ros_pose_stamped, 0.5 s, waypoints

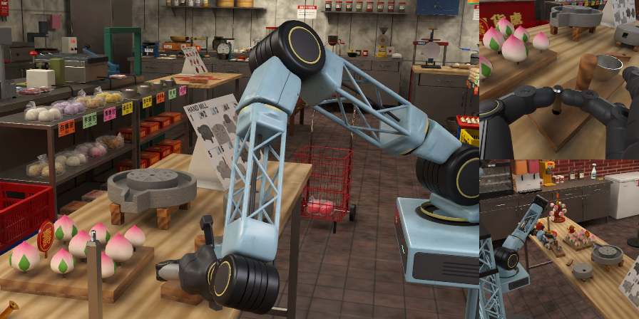R 602 320 67, 55 -80 -25, -82 -57 0, 6, tips 0 -17 158, 30 95 176, 0 12 160, -30 96 176. Camera 313 1403 539, 17 -96 -22, -98 -18 3
pose: {position: {x: 0.6025, y: 0.3196, z: 0.0673}, orientation: {x: 0.702, y: -0.367, z: 0.540, w: 0.285}}
gripper: {position: 0.0060}
thumb: {thumb_x: 0.0000, thumb_y: -0.0175, thumb_z: 0.1579}
index: {index_x: 0.0303, index_y: 0.0954, index_z: 0.1762}
middle: {middle_x: 0.0000, middle_y: 0.0119, middle_z: 0.1600}
ring: {ring_x: -0.0303, ring_y: 0.0956, ring_z: 0.1762}

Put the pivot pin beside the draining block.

pose: {position: {x: 0.6015, y: 0.3191, z: 0.0591}, orientation: {x: 0.702, y: -0.367, z: 0.540, w: 0.285}}
gripper: {position: 0.0000}
thumb: {thumb_x: 0.0000, thumb_y: -0.0117, thumb_z: 0.1546}
index: {index_x: 0.0303, index_y: 0.0952, index_z: 0.1763}
middle: {middle_x: 0.0000, middle_y: 0.0033, middle_z: 0.1553}
